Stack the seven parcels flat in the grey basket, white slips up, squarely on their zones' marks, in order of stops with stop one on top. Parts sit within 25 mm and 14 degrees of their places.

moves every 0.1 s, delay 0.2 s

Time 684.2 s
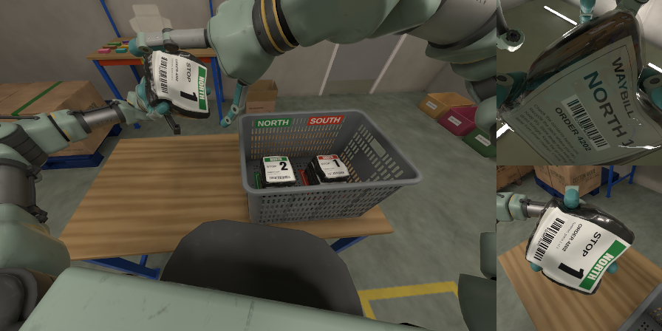C551 R473533332427550546568550554142t500404638i583547638m417548638e583520309 L462537336573450454568550554106t500565646i551471646m449471646e380556305

R484511509500500501500t500512508i491495507m510495507
R491506505t500512508i491495507m509495507
R496502502t500511505i491495506m508495506
Rt500509502i490494504m509495504
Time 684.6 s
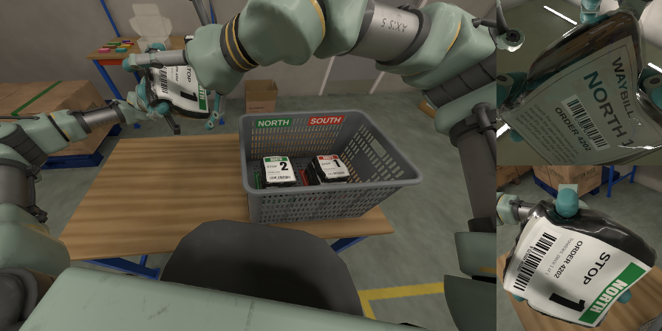C551 R466538336427550546568550553142t500412643i578545642m422545642e577524312 L462537336573450454568550554106t500565646i551471646m449471646e380556305

Ri490494502m510494502
Rt500503500i490494501
Rt500503500i489494500m512493501
Rt500507500i489494500m512493501
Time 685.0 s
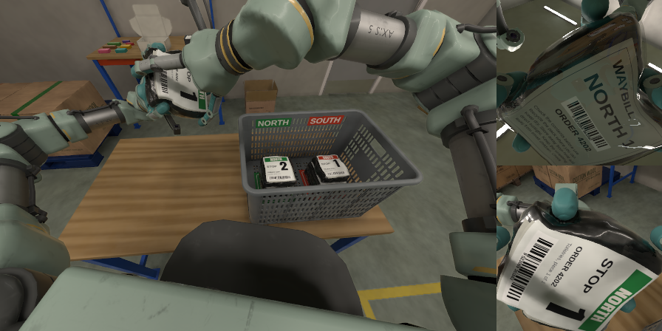C551 R465538337427550546568550553138t500422647i565538646m432539646e576524313 L462537336573450454568550554105t500565647i551471646m449471646e380556305

Rt500511500i488493500m512493501
Rt500511501i499499501m499500501
Rt500503501i496498501m504498501
Rt500502502i490494502m510494502
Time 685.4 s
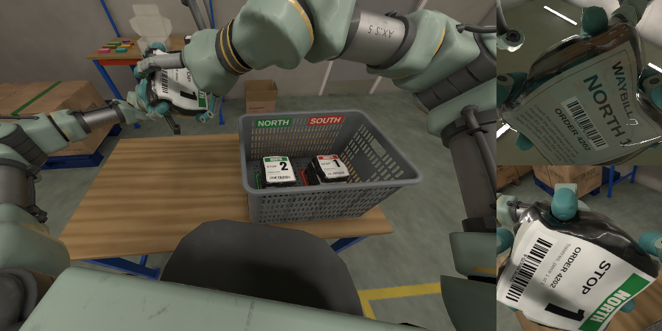C551 R465538337427550546568550553124t500428646i559534646m439535646e576524313 L462537335573450454568550554105t500565647i551471646m449471646e380556305

Rt500504502i487492502m514492502
hold
Ri490494501m510494501
Rt500505501
